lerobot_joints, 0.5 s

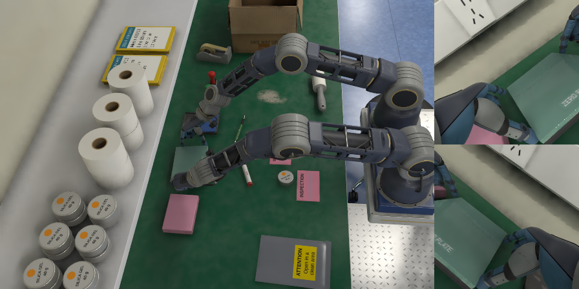R joints 4 67 1 67 63 18 -57, 906 -92 36, 0 29 -96, 100 5 1, 51, tips 20 -8 104, 18 75 107, 5 36 62, -9 33 56. L joints 11 65 16 73 31 5 -30, 896 97 35, 3 -29 -96, -100 -5 -1, 59, tips 23 8 104, 17 -89 104, 5 -37 63, -9 -33 56. Torso joints 560. Camera 527 1019 1370, 16 -63 -76, -99 -13 -10
{"right_j1.pos": 3.5, "right_j2.pos": 66.7, "right_j3.pos": 1.5, "right_j4.pos": 67.5, "right_j5.pos": 62.9, "right_j6.pos": 18.0, "right_j7.pos": -57.3, "right_grip.pos": 64, "right_thumb_x.pos": 20.1, "right_thumb_y.pos": -8.0, "right_thumb_z.pos": 104.0, "right_index_x.pos": 18.0, "right_index_y.pos": 75.4, "right_index_z.pos": 107.1, "right_middle_x.pos": 5.0, "right_middle_y.pos": 36.5, "right_middle_z.pos": 62.4, "right_ring_x.pos": -8.5, "right_ring_y.pos": 33.4, "right_ring_z.pos": 55.6, "left_j1.pos": 11.1, "left_j2.pos": 65.4, "left_j3.pos": 15.9, "left_j4.pos": 73.4, "left_j5.pos": 30.7, "left_j6.pos": 5.4, "left_j7.pos": -30.5, "left_grip.pos": 73, "left_thumb_x.pos": 22.8, "left_thumb_y.pos": 8.5, "left_thumb_z.pos": 103.8, "left_index_x.pos": 16.8, "left_index_y.pos": -89.5, "left_index_z.pos": 103.7, "left_middle_x.pos": 5.1, "left_middle_y.pos": -36.5, "left_middle_z.pos": 62.8, "left_ring_x.pos": -8.6, "left_ring_y.pos": -33.5, "left_ring_z.pos": 55.7, "t1.pos": 559.6}

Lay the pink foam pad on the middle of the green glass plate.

{"right_j1.pos": 1.6, "right_j2.pos": 63.4, "right_j3.pos": -3.0, "right_j4.pos": 68.5, "right_j5.pos": 63.4, "right_j6.pos": 21.6, "right_j7.pos": -54.4, "right_grip.pos": 75, "right_thumb_x.pos": 13.6, "right_thumb_y.pos": -10.4, "right_thumb_z.pos": 103.1, "right_index_x.pos": 13.0, "right_index_y.pos": 88.8, "right_index_z.pos": 104.0, "right_middle_x.pos": 4.8, "right_middle_y.pos": 36.6, "right_middle_z.pos": 62.4, "right_ring_x.pos": -8.5, "right_ring_y.pos": 33.4, "right_ring_z.pos": 55.5, "left_j1.pos": 10.4, "left_j2.pos": 61.4, "left_j3.pos": 13.8, "left_j4.pos": 74.9, "left_j5.pos": 31.5, "left_j6.pos": 7.9, "left_j7.pos": -28.7, "left_grip.pos": 75, "left_thumb_x.pos": 14.8, "left_thumb_y.pos": 10.2, "left_thumb_z.pos": 103.2, "left_index_x.pos": 13.2, "left_index_y.pos": -89.1, "left_index_z.pos": 103.7, "left_middle_x.pos": 4.9, "left_middle_y.pos": -36.4, "left_middle_z.pos": 63.1, "left_ring_x.pos": -8.6, "left_ring_y.pos": -33.7, "left_ring_z.pos": 56.0, "t1.pos": 560.5}
